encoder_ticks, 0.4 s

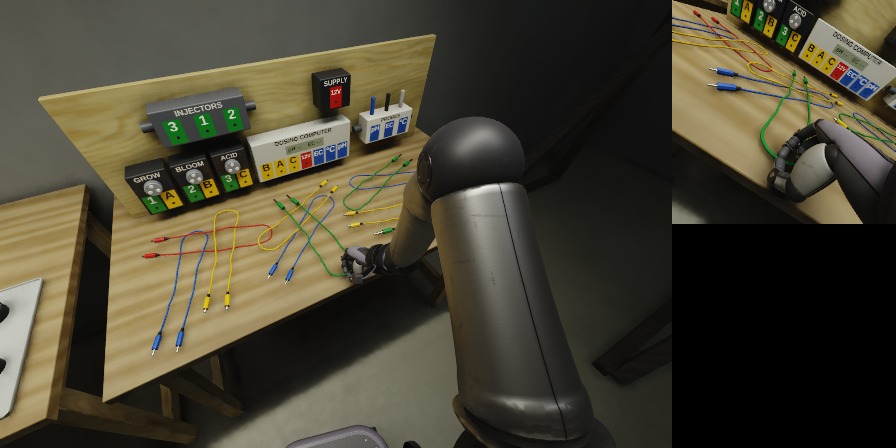R joints 127 4 -6 114 -57 35 49, 481 -119 4, -7 33 -94, 98 20 0, 0, tips 15 31 90, 16 43 92, 5 37 55, -8 34 49. Torso joints 710. Base. Head -12 48. Camera 129 -18 601, 66 -14 -74, -21 -98 0
3488,2099,1976,3345,1399,2446,2606,0,15,31,90,16,43,92,5,37,55,-8,34,49,710,0,0,2048,1912,2593

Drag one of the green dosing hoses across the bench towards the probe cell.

3505,2103,1976,3353,1387,2438,2615,0,15,36,88,17,38,89,5,38,53,-8,35,48,710,0,0,2048,1912,2593
